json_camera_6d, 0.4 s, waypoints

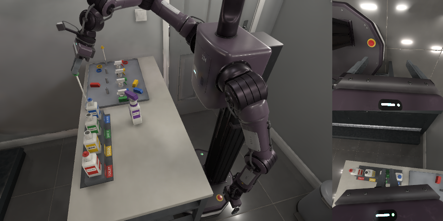R -375 -167 747, -50 77 40, -44 -62 65, 10. L 386 564 1118, 1 72 69, 20 68 -71, 110. Base. Camera 1625, 0 -72 -69
{"right": {"position": [-0.375, -0.167, 0.747], "rotation": [-0.745, -0.157, -0.648, -0.435, -0.622, 0.651], "gripper": 0.010}, "left": {"position": [0.386, 0.564, 1.118], "rotation": [0.979, -0.150, 0.135, 0.202, 0.679, -0.706], "gripper": 0.110}, "base": [0.000, 0.000, 0.000]}

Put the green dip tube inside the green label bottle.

{"right": {"position": [-0.367, -0.115, 0.734], "rotation": [-0.735, -0.144, -0.663, -0.462, -0.610, 0.644], "gripper": 0.000}, "left": {"position": [0.386, 0.564, 1.117], "rotation": [0.979, -0.150, 0.135, 0.202, 0.678, -0.707], "gripper": 0.110}, "base": [0.000, 0.000, 0.000]}
